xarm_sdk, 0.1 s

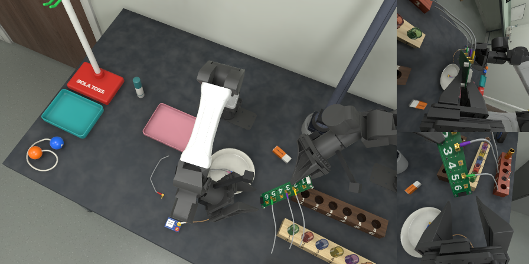R 349 -106 145, -20 74 -65, 87 43 22, 56. L 280 -27 202, 66 -52 -54, 9 -66 75, 4. Camera 625 -123 1048, -39 -20 -90, -44 90 -1
right.set_servo_cartesian([349.2, -105.6, 144.6, 160.9, -46.7, 130.4])
right.set_gripper_position(632)
left.set_servo_cartesian([279.7, -27.3, 201.6, 126.2, -22.6, 35.9])
left.set_gripper_position(45)

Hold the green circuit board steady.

right.set_servo_cartesian([361.6, -139.9, 140.3, 163.5, -41.9, 124.3])
left.set_servo_cartesian([282.2, -27.1, 197.7, 125.8, -18.9, 36.9])
left.set_gripper_position(0)
